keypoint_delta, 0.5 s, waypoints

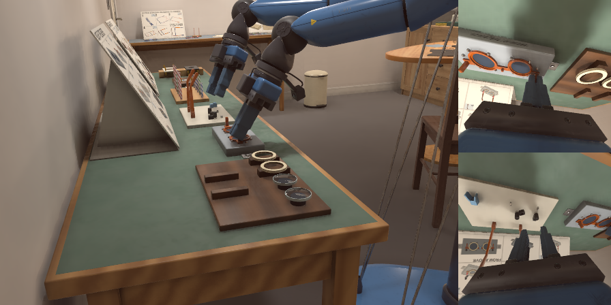R -45 218 1076, -39 87 -31, 62 0 -79, 26. L 8 256 816, -50 86 -12, 23 0 -97, 3. Base. Camera 302, -1 35 94, 100 4 0

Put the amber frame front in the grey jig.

R500500500 L500501501502500487497500510 B500500500
